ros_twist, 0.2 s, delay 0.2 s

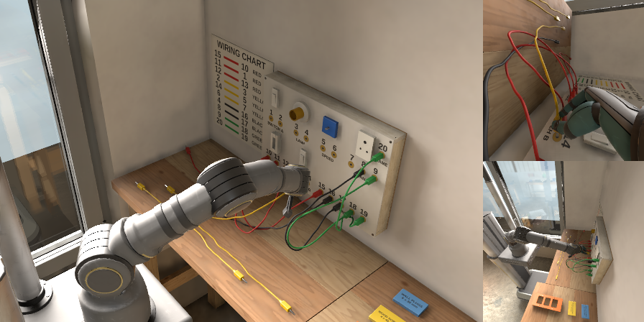R 641 90 130, 70 3 -71, -5 100 0, 1, tips 14 29 104, 13 49 106, 6 38 53. Base. Camera -183 -690 993, 52 64 -57, 77 -63 0

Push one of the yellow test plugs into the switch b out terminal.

twist: {linear: {x: 0.011, y: 0.000, z: -0.003}, angular: {x: 0.00, y: 0.00, z: 0.00}}
gripper: {position: 0.000}
thumb: {thumb_x: 0.000, thumb_y: 0.000, thumb_z: 0.000}
index: {index_x: 0.000, index_y: 0.000, index_z: 0.000}
middle: {middle_x: 0.000, middle_y: 0.000, middle_z: 0.000}
cmd_vel: {linear: {x: 0.000, y: 0.000}, angular: {z: 0.00}}
